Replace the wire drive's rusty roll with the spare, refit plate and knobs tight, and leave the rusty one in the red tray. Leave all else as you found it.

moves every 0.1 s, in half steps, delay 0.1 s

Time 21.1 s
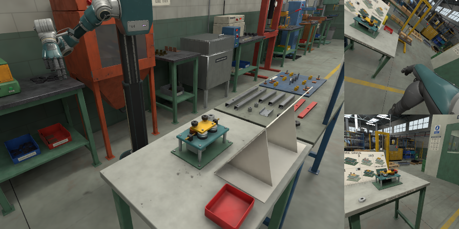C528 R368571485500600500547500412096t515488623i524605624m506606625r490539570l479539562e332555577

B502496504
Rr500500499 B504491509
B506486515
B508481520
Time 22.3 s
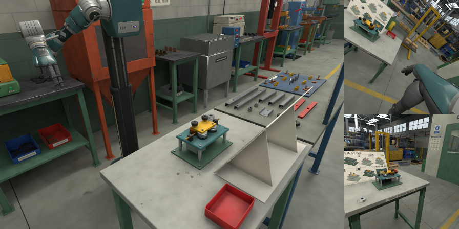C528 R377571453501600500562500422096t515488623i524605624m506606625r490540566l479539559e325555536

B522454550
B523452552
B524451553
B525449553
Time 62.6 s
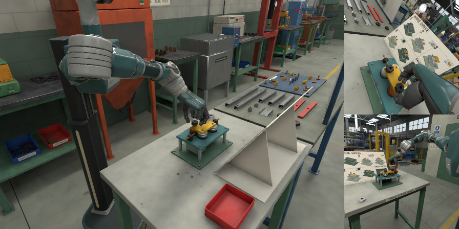C528 R519607435500600501596500471037t515521624i524573625m506573626r490541566l479539560e450530377

R498500501497618503500
R498500501497620503500e575496578
R498500501499620503500e565500576
R497500503498618501500
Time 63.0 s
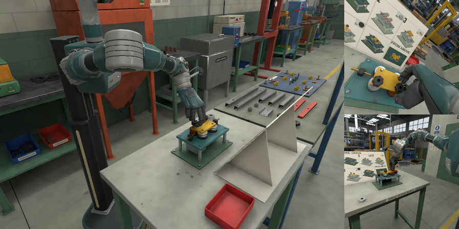C528 R519607435500600501543500410037t515521624i524573625m506573626r490541566l479539560e467529392

R497500503499618503500e544506557
R496500502497618503500e534494555
R497498503497600503500e522448573
R498500505499576503500e511414596
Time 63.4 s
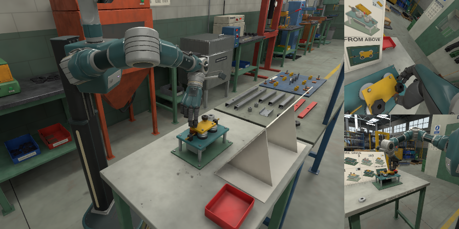C528 R519607435500600500462500408037t515521624i524573625m506573626r490541566l479539560e476530404

R500494504499554498500e504416595
R501494502499530498500e500456557
hold
hold
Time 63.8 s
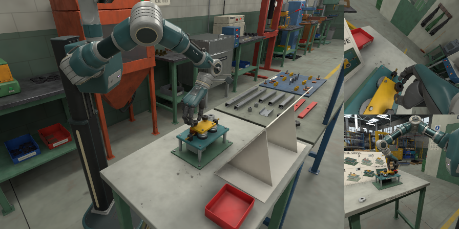C528 R519607435501600499428500431037t515521624i524573625m506573626r490541566l479539560e478515420

hold
hold
R496498506500498500500t500501500i500498500m500498499
R496500506500496500500t500505500i500495500m500494499
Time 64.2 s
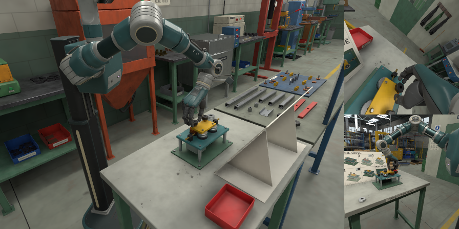C528 R519607435500600500428500431037t515521624i524573625m506573626r490541566l479539560e478515420

R495500504500496500500i500495500
R497500503500494500500t500504500i500494500m500495500e502510490
R499498503500490500500t500504500i500494500m500496500e500510487
R498498501500478500500t500504500i500494500m500496500e498510481
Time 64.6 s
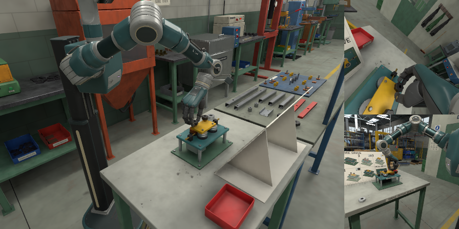C528 R519607435500600500430500429027t515526624i524567626m506567625r490541566l479539560e477515420

R498498501500442500500t500504500i499500500m500495500e491506471
R497500503502406499500t500502500i499497499m500499500e483504457
R497500503502386499500t500509497i499494498m500497498r500500498l500500498e475510436
R499498503501382497500t501515495i499490497m500495497r500500497e468524420
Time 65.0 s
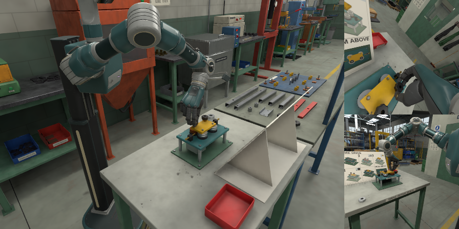C528 R519607435499600500461500408022t515528625i524566626m506564625r490541566l479539560e476516414

R499498503501382497500t501516495i498489497m500494497l501500497e459524415
R500498504501384497500i498489497m500493498r500500497e450530409
R500498504501384497500r500500497l501501498
R501498506503382497500t501515496l500500498e425534402
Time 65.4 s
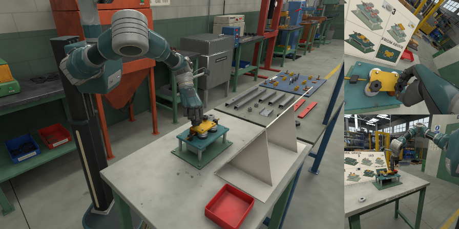C528 R519607435499600500542500409020t515530624i524565626m506564625r490541563l479539557e467521397

R499498507504382498500r500500497l500500498
R499498507502384499500
R499498507501392497500r500501497l500501498
R497498508503402497500
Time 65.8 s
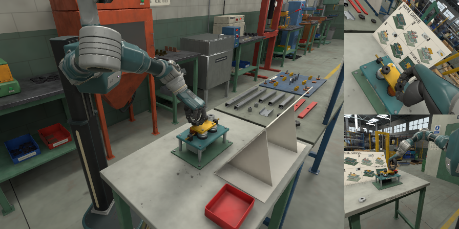C528 R519607434499600500595501469020t514530624i524564626m506564625r490540559l479540554e451527379

R497498508504412498500
R497498508502424499500t504515495m500492497r499501498l500501498e470498487
R497496508502434499500
R499496507502440499500e488522488
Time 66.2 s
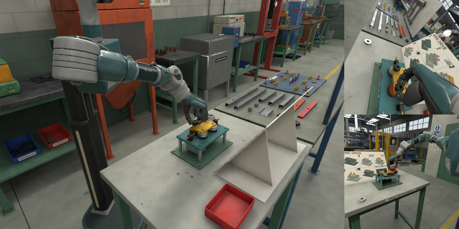C528 R519607434500600499595500532020t512529624i524564625m506564625r490541557l479541552e441530372

R499496507503438501500t506516496r500501499e494554481
R498496505503434501500e497574479
R498496505503432501500e507580486
R498496505503426501500e517580494
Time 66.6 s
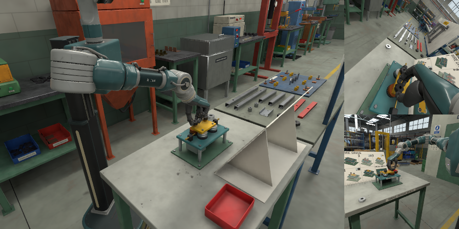C528 R519607435500600499572500570020t514528624i524563625m506562625r490542556l478542551e440538369

R496496506501410502500t503518495i499492498m500495498e540572510
R496496506503396501500
R496498506503386501500
R496496506503382501500e589518556
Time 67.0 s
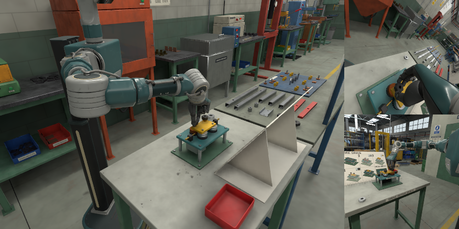C528 R519607435501600499519501598020t515528624i524564626m506562625r490543556l478542551e447551371

R496496506501380502500
R496498506501380502500
R497498503501382502500
R497498503500382500500
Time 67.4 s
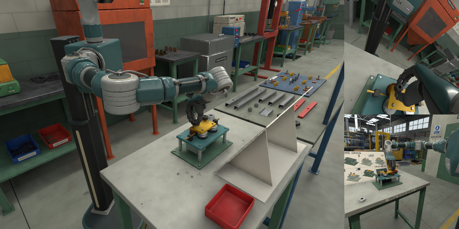C528 R519607435501600500440500580020t516529624i524564626m506563625r490543556l478542551e464555383

R497498503498382501500
R497500503498382501500
R497500503498382501500
R497498503498386501500e525386555
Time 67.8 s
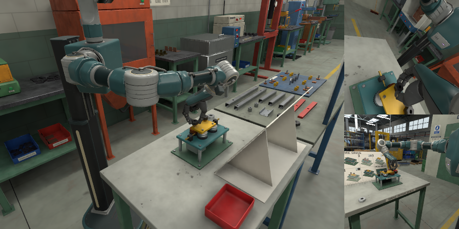C528 R519607435501600501400501509020t516529624i524564626m506563625r490543556l478542551e475555395

R498498501498408501500
R498498501498438501500e506454523
R498500501500468500500
hold
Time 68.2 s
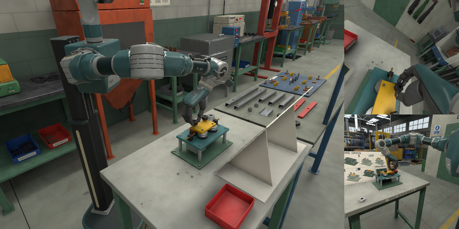C528 R519607435500600500415500447020t516529624i524564626m506563625r490543556l478542551e478540402

Rt501516495i498490497
hold
hold
hold
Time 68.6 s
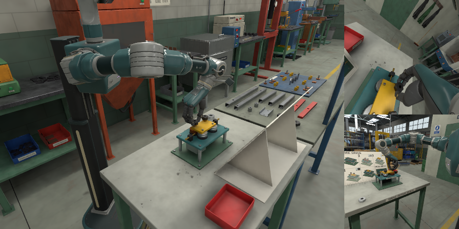C528 R519607435500600500418500443020t515529624i524564626m506563625r490543556l478542551e478539403

R498500501
hold
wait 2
R499496503
R499494503
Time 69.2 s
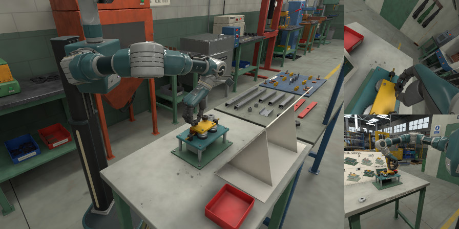C528 R519607435500600500418500443020t515529624i524564626m506563625r490543556l478542551e478539403

R499492503
R498494501
hold
hold
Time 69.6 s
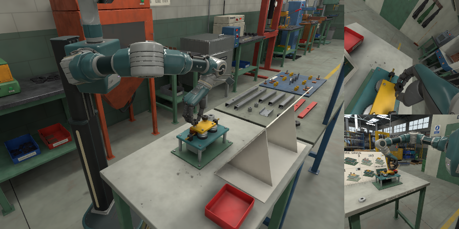C528 R519606435500600500418500443020t515529624i524564626m506563625r490543556l478542551e478539402

hold
R499484503500502500500
R499468498500510500500
R497464473500538500500
R495470441498570501500e474498461
